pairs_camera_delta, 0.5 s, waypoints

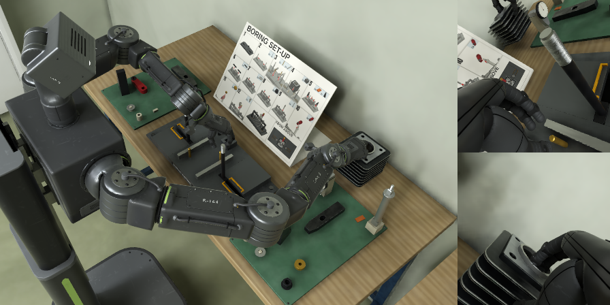R 371 10 1371, 34 39 86, 71 -70 3, 34, tips 12 15 104, 19 62 105, 6 61 106, -8 36 47, -18 35 43. L -26 -23 1427, -3 67 74, -100 2 -5, 21, tips 12 -22 105, 20 -56 105, 5 -56 106, -8 -34 55, -18 -33 50. Base. Camera 1162, 0 -65 -76

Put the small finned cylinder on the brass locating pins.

R: position x=-1 y=-130 z=-152 rotation rx=+1.0 ry=+1.1 rz=-0.8 grip=-15 thumb thumb_x=+5 thumb_y=+36 thumb_z=-14 index index_x=-1 index_y=-15 index_z=-4 middle middle_x=-1 middle_y=-17 middle_z=-8 ring ring_x=+0 ring_y=-1 ring_z=+0 little little_x=+0 little_y=+0 little_z=+0 | L: position x=-2 y=+0 z=-1 rotation rx=+0.0 ry=+0.1 rz=-0.1 grip=+1 thumb thumb_x=+0 thumb_y=+1 thumb_z=+0 index index_x=+0 index_y=+0 index_z=+0 middle middle_x=+0 middle_y=+0 middle_z=+0 ring ring_x=+0 ring_y=+0 ring_z=+0 little little_x=+0 little_y=+0 little_z=+0
